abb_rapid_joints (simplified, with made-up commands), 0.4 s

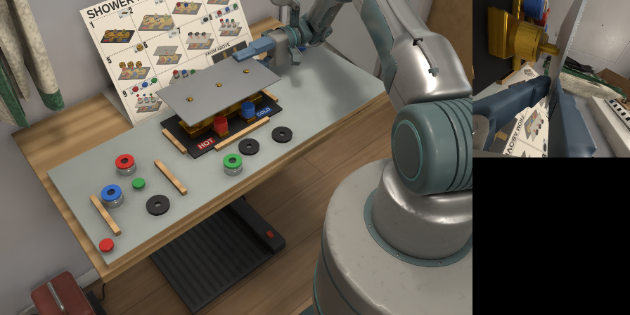R joints 28 76 66 69 106 -55, 630 -70 121, 3 100 0, -1 0 100, 3. Torso joints 185. Camera -152 469 773, 57 -38 -73, -58 -81 -4
MoveAbsJ [28.3,75.7,65.7,68.8,106.1,-55.0], v10, fine, tool0;
g_MoveTo 3.3;
Set_torso [184.7];

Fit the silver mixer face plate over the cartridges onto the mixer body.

MoveAbsJ [28.3,76.7,64.8,68.9,106.3,-54.6], v10, fine, tool0;
g_MoveTo 0.2;
